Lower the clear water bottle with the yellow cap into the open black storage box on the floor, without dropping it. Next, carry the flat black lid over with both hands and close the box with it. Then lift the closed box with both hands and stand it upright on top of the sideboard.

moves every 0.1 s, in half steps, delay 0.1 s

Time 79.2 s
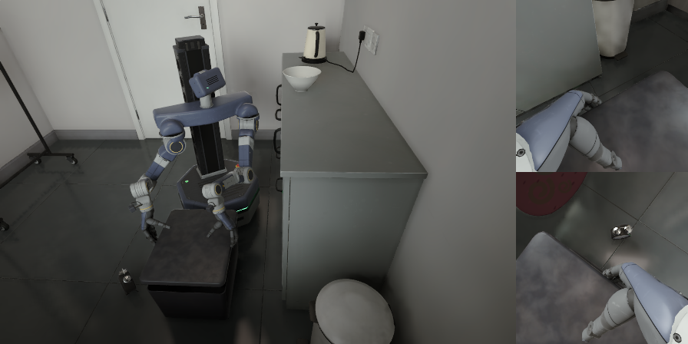C538 R374756467572564475431571484096t515488623i521608623m504607625r488607622l472604602e333743547 L444759459462586467408467520096t515512623i521394624m504394625r488393622l472396602e468734549

hold
Li500514504m500520501
hold
Ri501503498
hold
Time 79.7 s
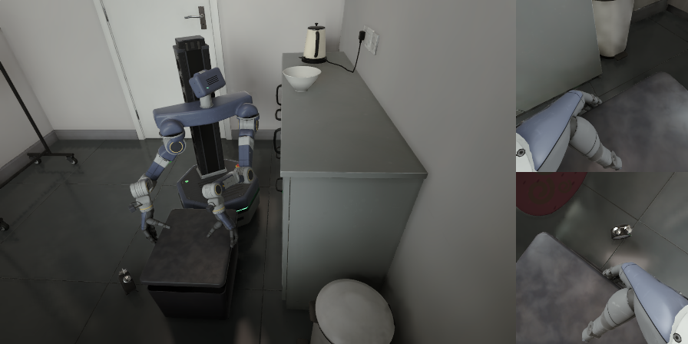C538 R374756467572564475431571484096t515488623i521608623m504607625r488607622l472604602e333743547 L444759459462586467408467520096t515512623i521394624m504394625r488393622l472396602e468734549

Rm501468500 Lm501520501
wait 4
Lr499502500
hold
R524502502m500469501 L476500502
R523510504497496489500 L474504501498506503500
R521518503496496486500 L471508502499506502500r500501500
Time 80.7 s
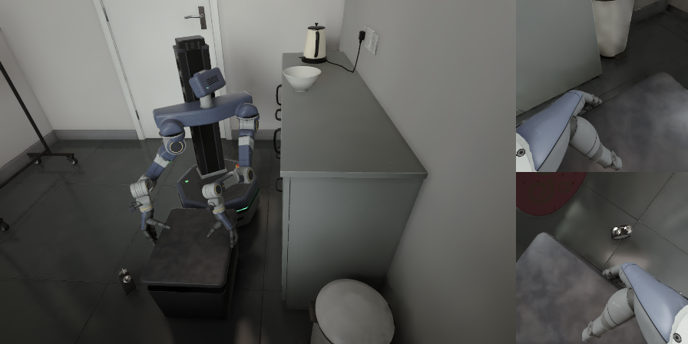C538 R374756467572564475431571484096t515488623i521608623m504606625r488607622l472604602e334744549 L444760459462586467408467520096t515512623i521394624m504394625r487393621l472396602e468734549

R520524502497496485500 L470510504497504501500
R520524502497496485500m501470501 L471508502497504501500
R522516501 L473508503499504502500
R524514502 L476510502m499519500r500501501
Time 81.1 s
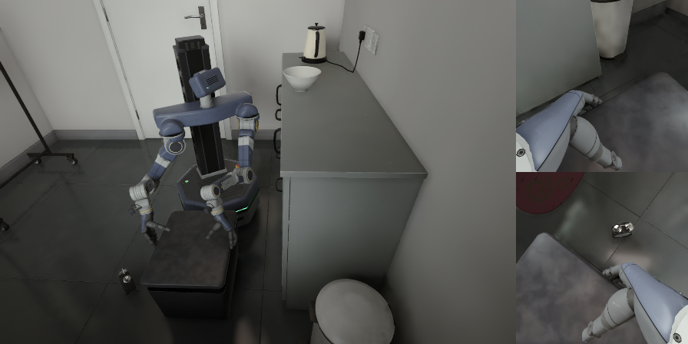C538 R373761467574561474434573484096t515488623i521608623m504606625r488607622l472604602e336747552 L443762459465587466407470521096t515512623i521394624m504394625r487393621l472396602e467735550

R526518503 L476516502
R527520501 L476520502m500519501
R525520500 L477520503i499515503
R529514498e509508505 L479516500
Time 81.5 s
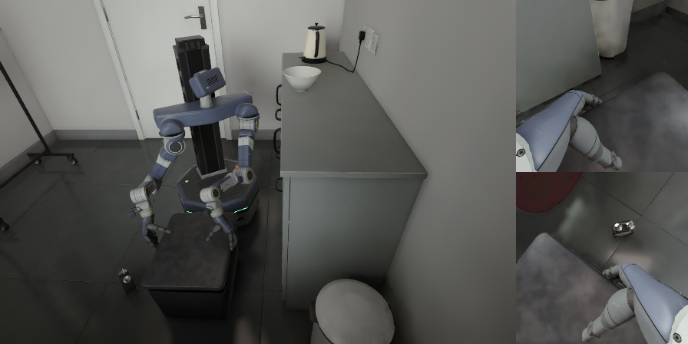C538 R372765467574561474434573483096t515488623i521608623m504606625r488607622l472604602e339749554 L442766460465587466407471521096t515512623i521394624m504394625r487393622l472396602e467736551

R534506492 L486508492
R540502486 L492502486r501501500
R544500483 L494498483
R540502486 L493504484501504507500
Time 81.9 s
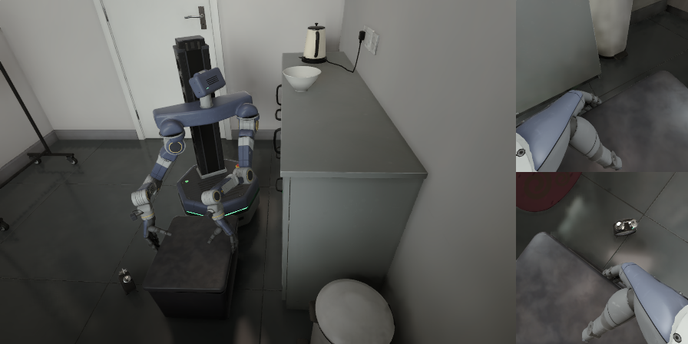C538 R374767465574562474434573484096t515488623i521608623m504606625r488607622l472604602e338748552 L444768457465588466407471521096t515512623i521394624m504394625r487393622l472396602e468735550

R535504490502496492500 L487514490503504511500i500515504
R531504494505496496500 L481518496505504512500m500519502
R531504499505496498500i500504498 L480522498507504513500r500501501
R528504500505496496500 L479518500505504512500
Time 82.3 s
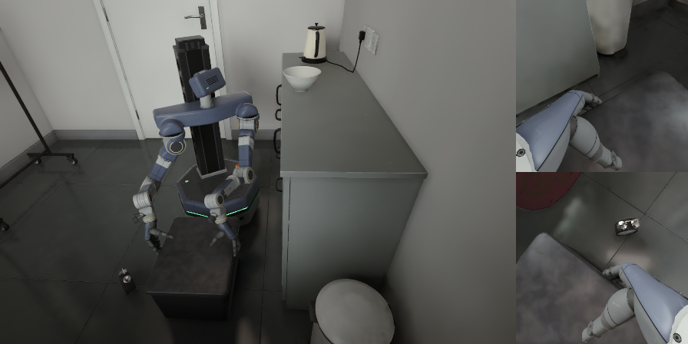C538 R376769463572565476432572486096t515488623i521608623m504606625r488607622l472604602e337747548 L446772455462587469408467520096t515512623i521394624m504393625r488393621l472396602e468733548

L478508502
hold
Ri500501500
R527500501i500499501
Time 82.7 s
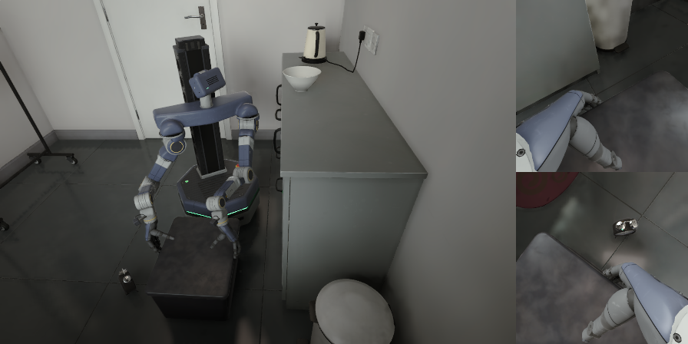C538 R376769462571566477430571488096t515488623i521608623m504606625r488607622l472604602e337746547 L446774455460587471408465519096t515512623i521394624m504393625r488393622l472396602e468733549

Ri500498501
Rm501471502 Lm501520502
hold
Ri500498501 Lr499502500
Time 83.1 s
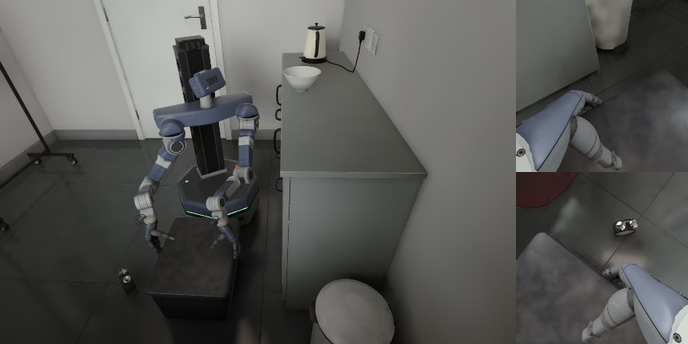C538 R376769462571566477430571488096t515488623i521607624m504607625r488607622l472604602e337746547 L446774455460587471408465519096t515512623i521394624m504393625r488393622l472396602e468733549

Lm500521502
R524502502 L476500502
R523508504i500497501 L476506502
R524514507 L475510504
R524514507 L474510506r500501500
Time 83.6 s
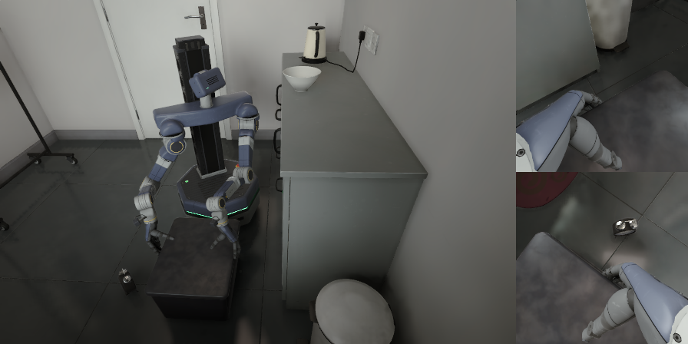C538 R376771463571566477430571488096t515488623i521607624m504606625r488607622l472604602e338747548 L446776456460587471408465519096t515512623i521394624m504394626r487393622l472396602e468734549

R523508504i500497501m500471501 L473506503
hold
R526502503i499496501 Lm500520501
L477504503r500501500
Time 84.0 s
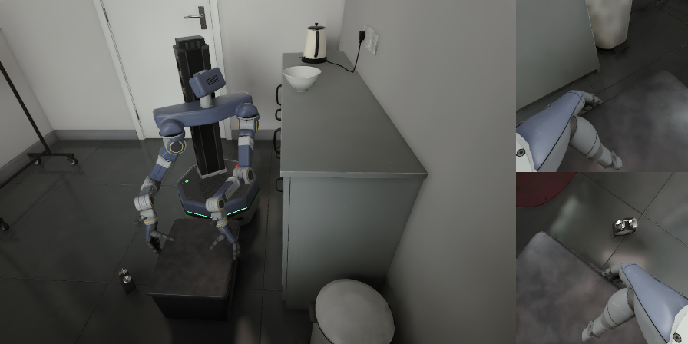C538 R375772463571566477430571487096t515488623i521606624m504606625r488607622l472604602e338748549 L445776456461587471408466520096t515512623i521394624m504394625r487393621l472396602e468734549

R527500501
hold
Lr501501501
Rm500473501 Li499514503
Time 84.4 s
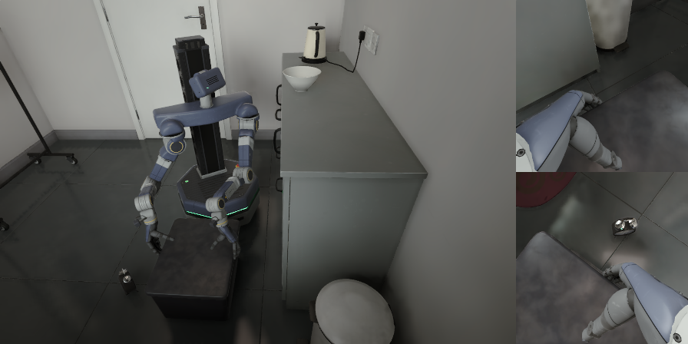C538 R375772463571566477430571488096t515488623i521606624m504605625r488607622l472604602e338748549 L445776456461587470408466520096t515512623i521394624m505394625r488394621l472396602e468734549

Lm499519501
Ri500496501
Rm501473501
Ri501495501 Lr499500500
Ri501494502m501474502
Ri500492502 Lm499518501
Ri500491503
Ri500489503
Ri500488503m501475501
Ri500487503
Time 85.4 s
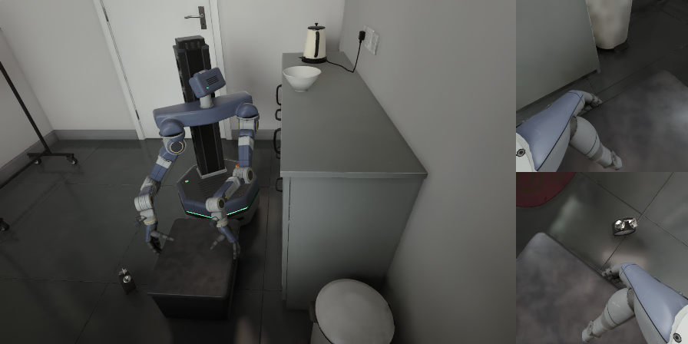C538 R375772463571566477430571488096t515488623i521603625m504604626r488607622l472604602e338748549 L446776456461587471408466520096t515512623i521394624m504394625r487393622l472396602e468734549

Rm501476501 Li499515504
Ri499487503m500477501 Lm499518502r501500500
Ri499488503m500478501 L475502504i499515504
Rm500479502
Rm501480501 Lm500519502
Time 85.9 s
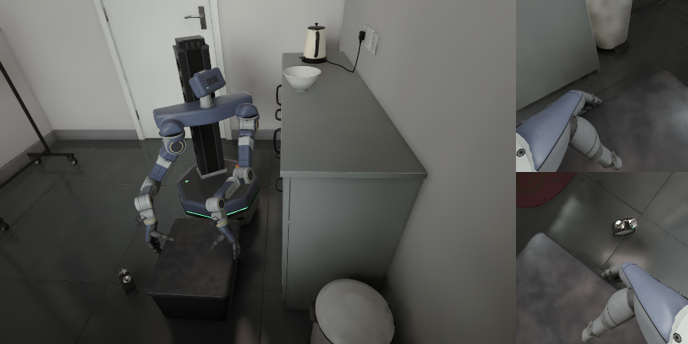C538 R375772463571566477430571488096t515488623i521603625m504603626r488607622l472604602e338748549 L445776456461587470408466520096t515512623i521394624m504393625r488392621l472396602e468735549

R526498503 L480504503r500501500
R519498504m501480501e500500504 L490502501i500515504
R511500504m500481501 L503504502500504509500
R502504505i499490502m500483501 L513508505498506512500
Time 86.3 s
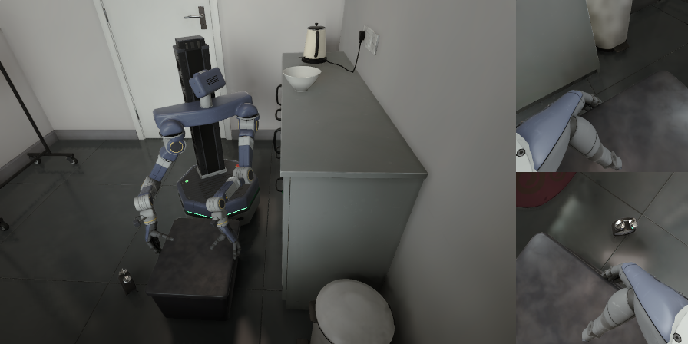C538 R375772464572566477431571487096t515488623i521600626m504601626r488607622l472604602e338747550 L447776456460587471408465520096t515512623i521396625m504396626r488393622l472396602e469735550

R496508507m500487501 L515512511496506519500m500514501
R496518511500496491500m500491501 L509518517493508524500m500509500
R498528515500496491500m500496500 L505522519492510526500i499503500m499503500
R502532517500498491500m500499500 L505522519493510524500i499501499m499500500
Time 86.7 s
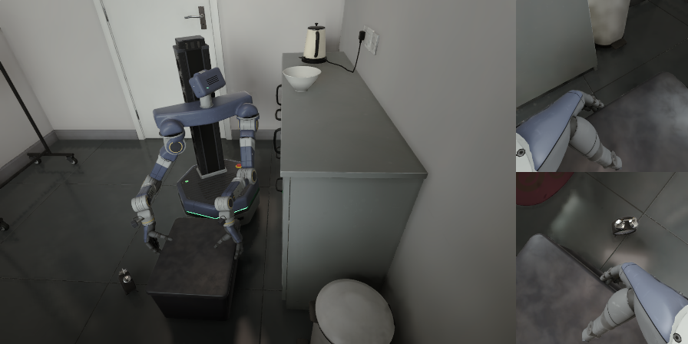C538 R372775465575563478434573486090t515488623i521593627m505592627r488607622l472604602e339749554 L450779458449580469414455526092t515512623i521405627m505406627r488393622l472396602e474743557

R506532515502498492500i499500500m500503500 L504520518493510521500i499500499m499498500
R510526510i500501500m500507500 L506514515494508519500i499500500m500491499
R510520506499500497500i501509498m500512499e522516510 L503512511494506515500i500497500m500489499
R511516504i501512497m499511498e527516506 L494514510494504510500i501491499m501490499
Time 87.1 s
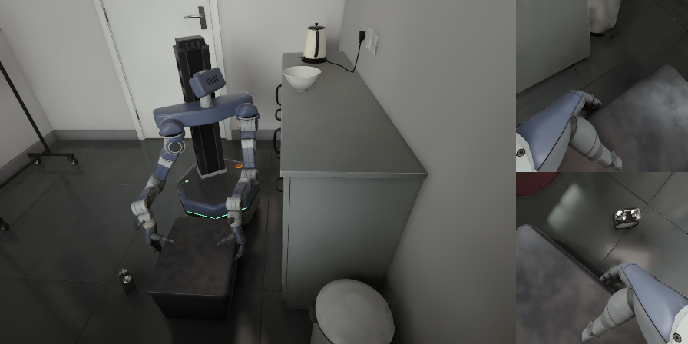C538 R374782468577560480437576486092t515488623i520594627m505596627r488607622l472604602e344753558 L450782462436570470424445534095t515512623i520404626m503401626r488393622l472396602e477748563

R512510502m499508498e524512502 L486516508496502507500i501491498
R511506501i500506498e522510498 L485512503
R509506500e517508498 L489510503i500497499
Ri500501500 L495504502
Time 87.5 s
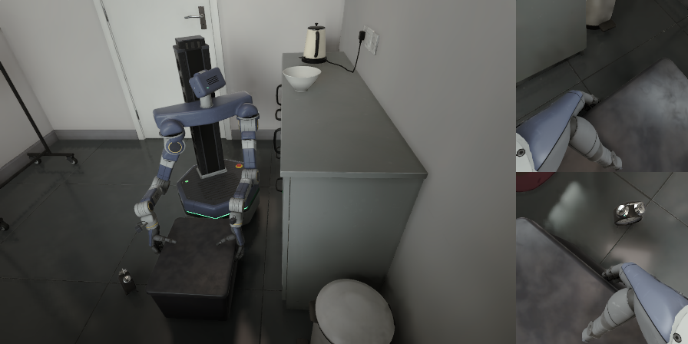C538 R376784468578560480437577486096t515488623i521605624m504606625r488607622l472604602e349755558 L447786463432567469427443536096t515512623i521395624m504394625r488393622l472396602e476750565

hold
hold
hold
hold
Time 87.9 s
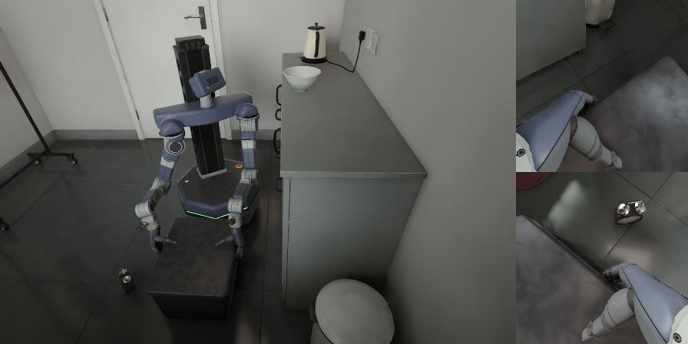C538 R377784468578560480437577486096t515488623i521606624m504606625r488607622l472604602e349755558 L447786463432567469427443536096t515512623i521396625m504394625r488393622l472396602e476750565

Li500498499
R502498501 L502500501
Li500497499
L502500501
R502498501
Li500499500
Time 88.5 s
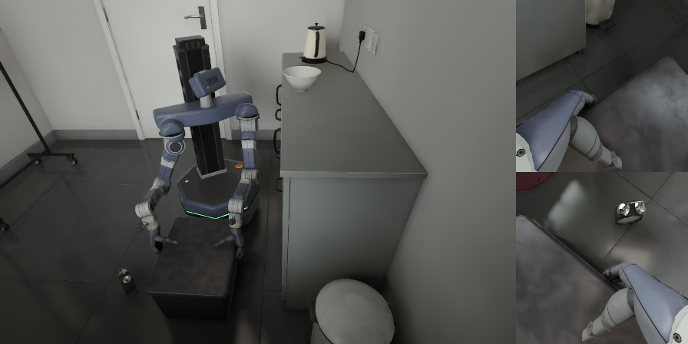C538 R377784468578560480437577486096t515488623i521606624m504607625r488607622l472604602e349755558 L447786463432567469427443536096t515512623i521393624m504394625r488393622l472396602e476750565

hold
hold
Li500501500
Rm501500501
hold
Rm501499501
Rm500499500
hold
Rm500499500
hold
hold
hold
Rm500498500
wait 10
Rm499499500
hold
hold
hold
hold
Rm500498500
hold
hold
Rm501499501
hold
hold
hold
hold
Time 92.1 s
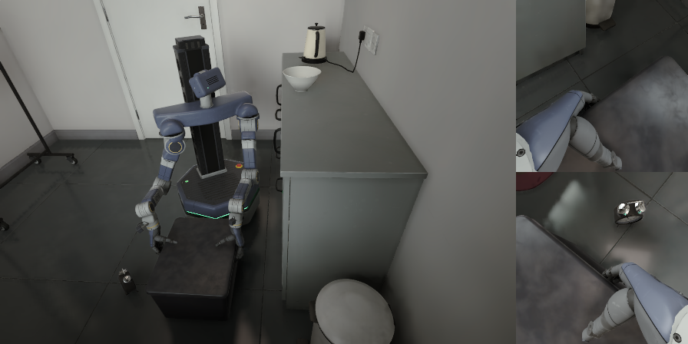C538 R377784468578560480437577486096t515488623i521606624m504606626r488607622l472604602e349755558 L447786463432567469427443536096t515512623i521395624m504394625r488393622l472396602e476750565

R507498499 L496498500
R512500500m500499500 L490498501
R516500500 L487498502
R519500499 L485498503
R521500500m500497501 L483498502i500502501
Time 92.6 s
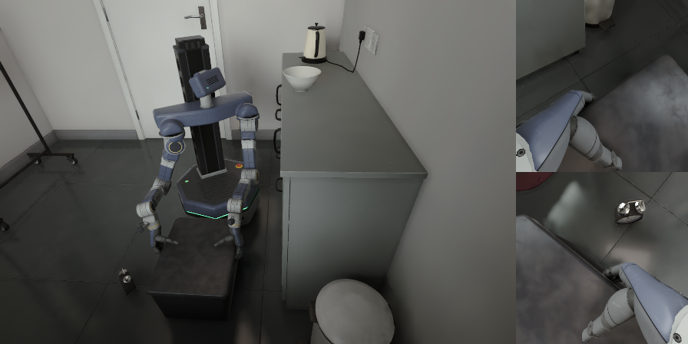C538 R378784468577561479436576486096t515488623i521608623m504609625r488607622l472604602e349755557 L446786463433567469426443536096t515512623i521392623m504391625r488393621l472396602e476750565

R525500500i500497501m500495501 L480498503m499504501
R528500500 L477500503501502503500i500505502
R531502499i500494502m500492502 L474500501i500507503m499508502
R532502500i500492503m500490503r500497501 L471500502i500509503m500510502r500504502
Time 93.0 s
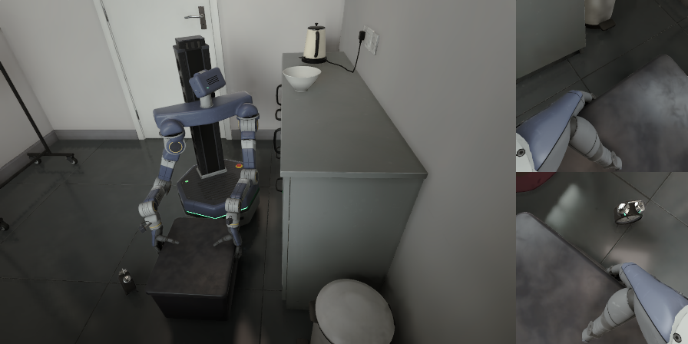C538 R379784467575562479435574487096t515488623i521611622m504612623r488610621l472604602e350755557 L445786463434568468425444535096t515513623i521388622m504387624r488390620l472396602e475749565

R537502500i501491504m501488503r500495502 L470500504i500512504m500512502r500506502
R537504500i501489504m501487503 L468500505i500514505m500514503
R538504501i501487505m501485504r500493502 L466500504i500516505m499516503r500509503
R540502502i501486505m501484504r500492502 L466500504i500517506m499518504r500510503
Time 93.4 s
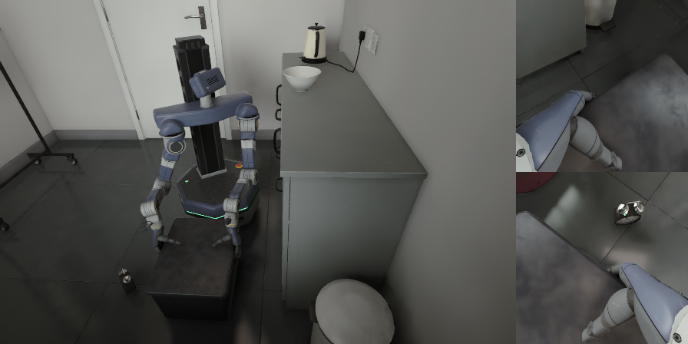C538 R380784467574564478433573488096t515488623i521611622m504613623r488611621l472604602e350755556 L444786463435569468424445534096t515513623i521386621m504385623r488388620l472396602e474749565

R543502501i501486505m500483504r500492502 L463500504i500519506m499520504r499511504
Ri500484505m500481504r500491503 Li500520506m499521504r499512504
Ri500483506m500480504r500490503 Li500522507m499523504r500513504
Ri500482506m500479504 Lm500524504r500514504
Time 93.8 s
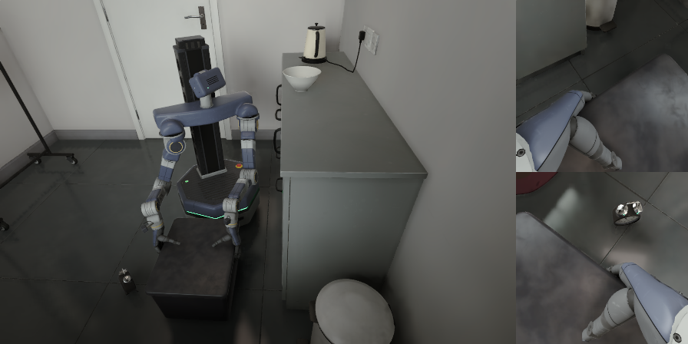C538 R380784467573565478432572488096t515488623i521611622m504613623r488610620l472604602e350755556 L444786463436570467423446534096t515513623i521387621m504386623r487388620l472396602e474749565

Ri500481506m501478504r500489503 Lm500525504r500515504
Ri500480506m501477504r500489503 Lm500526503
Ri500480506m501476504r500489503 Li501520506m500526503r500515503
Ri500479506m500476504r500489503 Lm500527503r500515503
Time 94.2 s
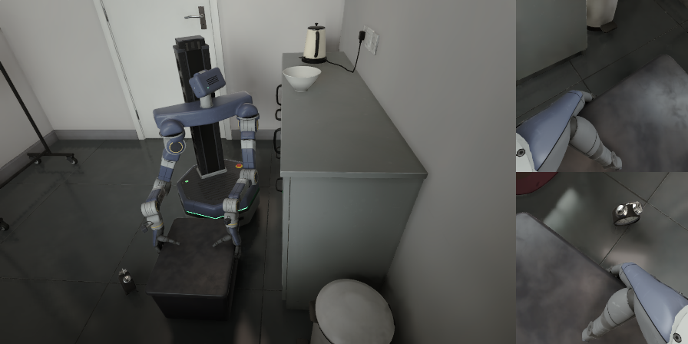C538 R380785467573565478432572488096t515488623i521609623m504610624r488608621l472604602e350755556 L445786463437570467423446534096t515512623i521389622m504389624r487391621l472396602e474749565

Ri500479506m500475504r499488503 Lm500528503r500515503
Ri500479506 Lm500529503r500515503
Ri500479506m500475503 Lr500515503
Ri500478506m501474503 Lm500530502r500515503
Lm500531502r500516503
Rm501474502
Ri500478505r500490502 Lm500532502
Rm501474502 Lm500532502r500516504
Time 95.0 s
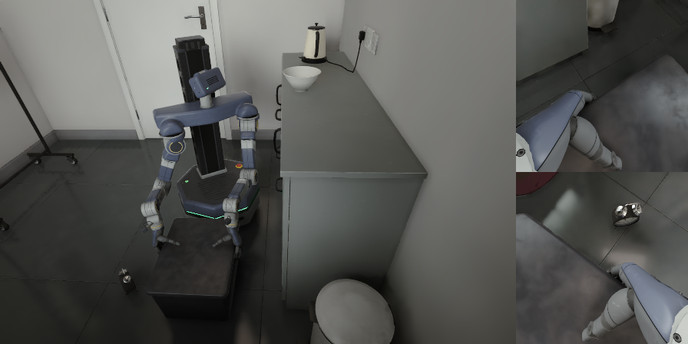C538 R379785467572565478431572488096t515488623i521607624m504608625r487606622l472604602e350755556 L445786463437570467423446534096t515512623i521390623m504390624r487392621l472396602e474749565

Rm501474502 Lm500533501
Rm501473502 Lm500533501
Rr500491502 Lm500534501
Ri500477505 Lm500534501
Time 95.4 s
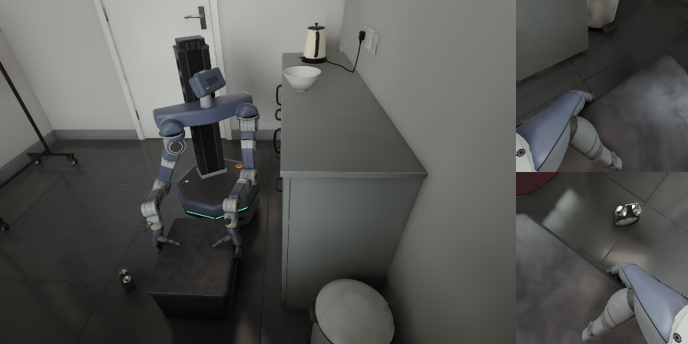C538 R379785467572566478431572488096t515488623i521607624m504608625r487606622l472604602e350755556 L445786463437571467422447533096t515513623i521391623m504391625r487393622l472396602e474749565

hold
Rm500472501
Lm500534500
Rr500492502
Rm501472501
Lm500534500
Ri501477505m501471501
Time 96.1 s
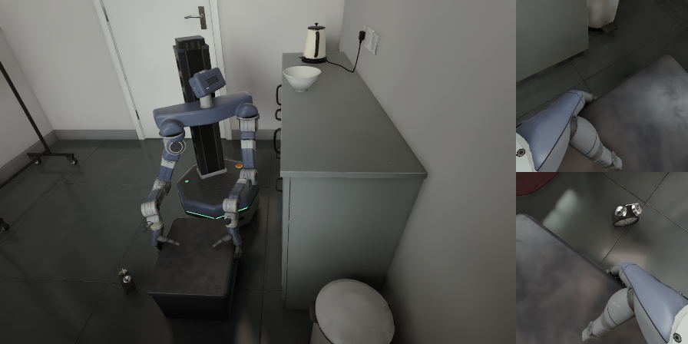C538 R379785467572566478431572488096t515488623i521606624m504608625r487606622l472604602e350755556 L445786463437571467422447533096t515513622i521391623m504391625r487394622l472396602e475749565

Lr501515502
Ri500476505r500493502
hold
R549494503 L454492504r501514503
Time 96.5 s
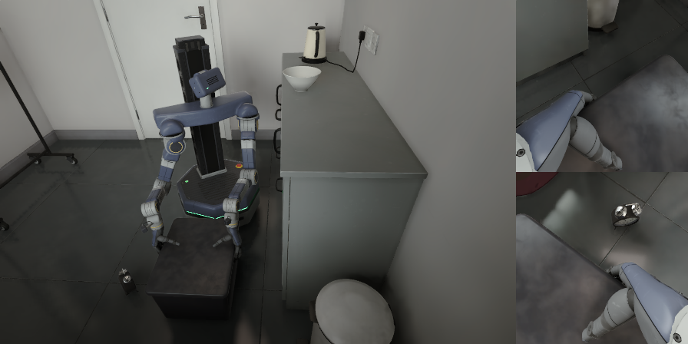C538 R379785467572566477431572488096t515488623i521606624m504608625r488606622l472604602e350755556 L445786463437571467422447533096t515513622i521392623m504392625r487394621l472396602e475749565

R549484503 L454482504
R549474503m500470501 L454470504m501534500
R549464503r500493502 L455460502t500499501
R549456503 L453450501r501513503
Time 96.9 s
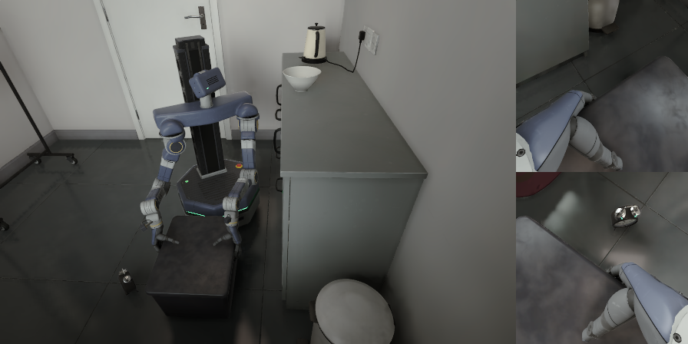C538 R379780467572566478431572489096t515488623i521606624m504607625r488606622l472604602e348754554 L445782463437571467422446533096t516513622i521391623m504392625r487394622l472396602e475749564

R549450503i500475505 L453444501t499498501
R548448504r500494502e489490480 L453442501t499498500
R548452504m500469501 L452446503
R548458504 L452452503t499498500
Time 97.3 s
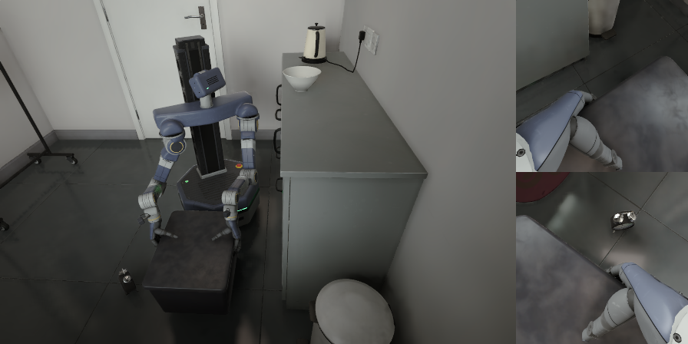C538 R379770467572566477431572489096t515488623i521606624m504607625r488606622l472604602e343751550 L445772463437571467422446533096t515513623i521391623m504391624r488393622l472396602e474747561

R547466502 L452462503
R547476502 L452472503t499497501
R546488503 L451482505t499496501m500535500
Rr500494501
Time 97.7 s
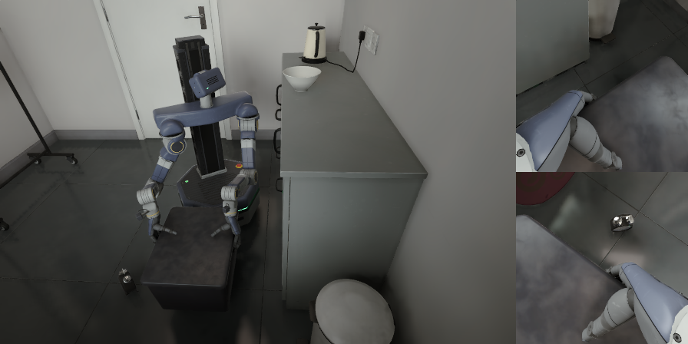C538 R379765467572566478431572489096t515488623i521606624m504607625r488606622l472604602e342749547 L445767463437571467422446533096t515512623i521391623m504391624r488393622l472396602e474746560

Lt499495501
Ri499474505
Rr499495501
hold
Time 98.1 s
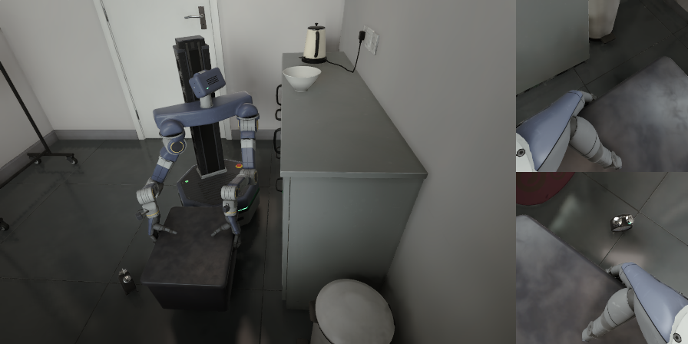C538 R379765467572566477431572489096t515488623i521606624m504607625r487606622l472604602e342749547 L445767463437571467422446533096t515511623i521391623m504391624r488393622l472396602e474746560

hold
hold
Rr500496501
hold
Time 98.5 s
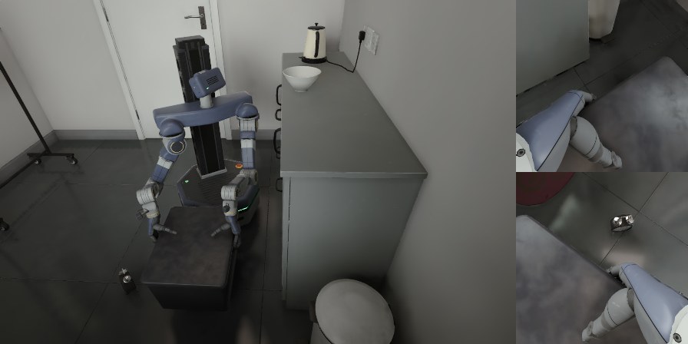C538 R379765467572566477431572489096t515488623i520606624m503607625r487606622l472604602e342749547 L445767463437571467422446533096t515511623i521391623m504391624r488393622l472396602e474746560

Ri501474505m501468501
Ri501473505r501496502 Lr500513503
hold
Rm501468501
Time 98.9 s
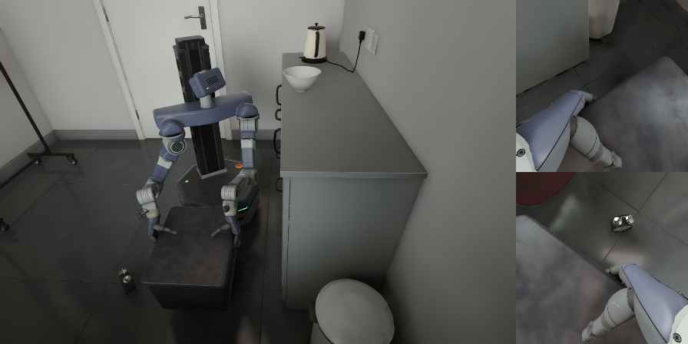C538 R379765467572566477431572489096t515488623i521606624m504607625r488607622l472604602e342749547 L445767463437571467422446533096t515511623i521391623m504391624r487393622l472396602e474746560

Rr500496501
hold
Lm501535500
hold
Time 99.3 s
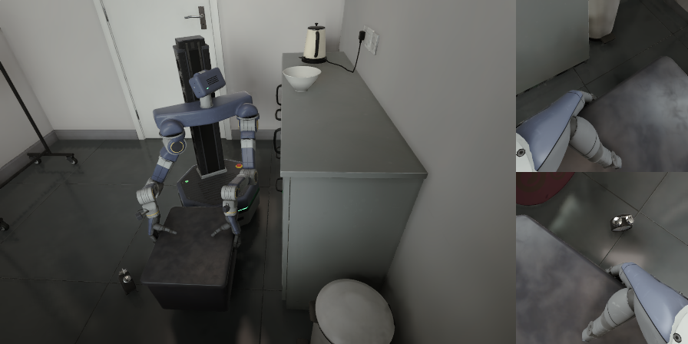C538 R379765467572566477431572489096t515488623i522606624m504607625r488606622l472604602e342749547 L445767463437570467422446533096t515511623i521391623m504391624r487393622l472396602e474746560

hold
Ri499474505
hold
hold
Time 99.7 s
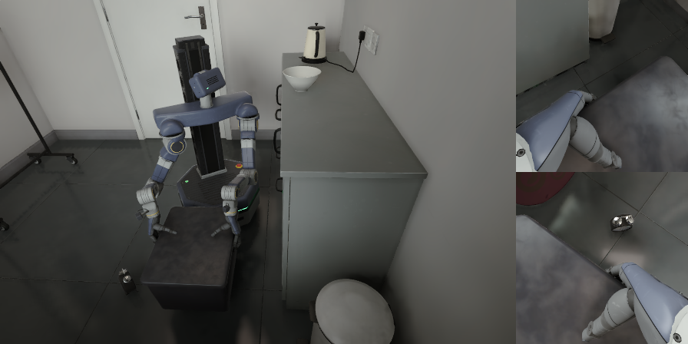C538 R379765467572566477431572489096t515488623i521606624m504607625r488606622l472604602e342749547 L445767463437570467422446533096t515511623i521391623m504391624r487393622l472396602e474746560

Rr499497500
hold
Lt500497501r501514502
Li502517505
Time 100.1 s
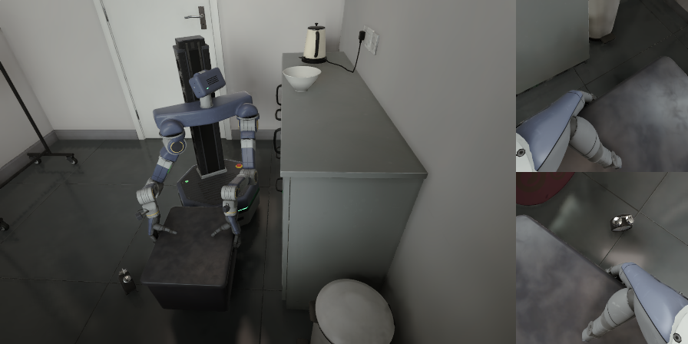C538 R379765467572566477431572489096t515488623i521606624m504608625r487606621l472604602e342749547 L445767463437570467422446533096t515511623i521391623m504391624r487393622l472396602e474746560

hold
Lr501513503
Rr500497501
Lt499496500
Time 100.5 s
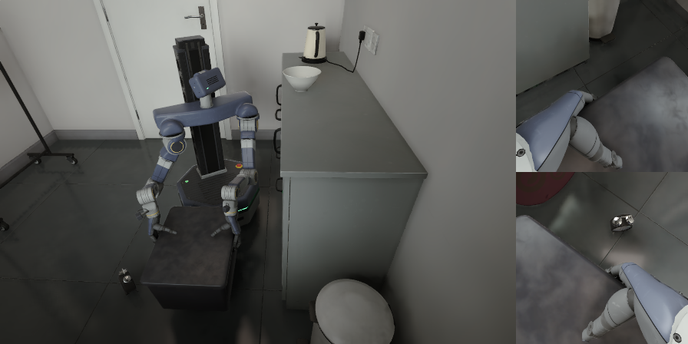C538 R379765467572566477431572489096t515488623i521606624m504607625r487606621l472604602e342750547 L445767463437570467422446533096t516511623i522391623m504391624r488393621l472396602e474746560

Li501517504r500513503
Rr500497502
Lt498496501i500517505
Lm500535500
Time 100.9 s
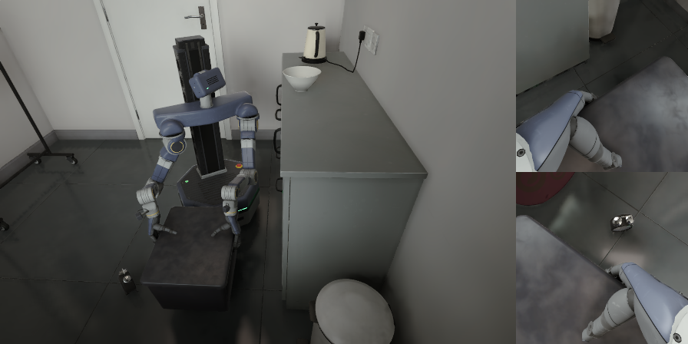C538 R379765467572565477431572489096t515488623i521606624m504607625r488607622l472604602e342750547 L445767463437570467422446533096t516510622i522391623m504391624r488393621l472396602e474746560

Li500518505
hold
R546496501m500468500r499497501 L452492503
R546490501e511498501 L452486503e494490499
